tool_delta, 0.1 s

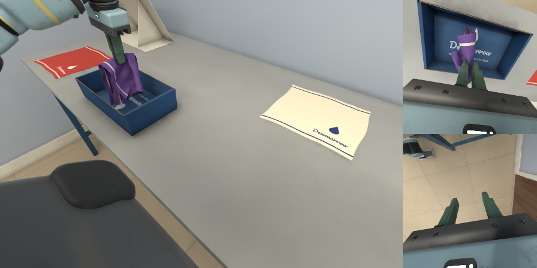R 462 236 -61, 0 100 1, 67 -1 74, 51. L -231 215 518, -6 100 5, -74 -8 66, 9. Base. Head 42 45. Camera 378, 0 71 71, 100 0 0

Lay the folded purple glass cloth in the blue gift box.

L500500502501500500497 B500500500 E500500
